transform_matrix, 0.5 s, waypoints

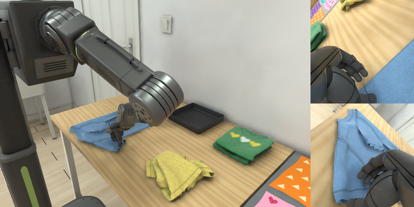R 219 -150 792, 1 4 -100, 15 99 4, 35, tips 13 16 104, 18 63 105, 3 63 105, -10 64 102, -23 65 92. L 467 -94 792, 0 5 -100, 11 99 5, 29, tips 12 -18 104, 18 -60 105, 3 -60 105, -10 -61 102, -23 -63 92. Base. Camera -165 -818 1311, 60 68 -42, 75 -67 -1
right matrix: -0.989 0.147 0.007 0.219 0.147 0.988 0.040 -0.150 -0.002 0.040 -0.999 0.792; gripper: 0.035; thumb: 0.013 0.016 0.104; index: 0.018 0.063 0.105; middle: 0.003 0.063 0.105; ring: -0.010 0.064 0.102; little: -0.023 0.065 0.092
left matrix: -0.994 0.109 0.001 0.467 0.109 0.993 0.049 -0.094 0.005 0.049 -0.999 0.792; gripper: 0.029; thumb: 0.012 -0.018 0.104; index: 0.018 -0.060 0.105; middle: 0.003 -0.060 0.105; ring: -0.010 -0.061 0.102; little: -0.023 -0.063 0.092
base: 0.000 0.000 0.000

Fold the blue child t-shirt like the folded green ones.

right matrix: -0.989 0.147 0.007 0.218 0.147 0.988 0.040 -0.152 -0.001 0.040 -0.999 0.776; ring: -0.010 0.063 0.102
left matrix: -0.994 0.109 0.000 0.467 0.108 0.993 0.050 -0.092 0.005 0.049 -0.999 0.776; little: -0.023 -0.062 0.092
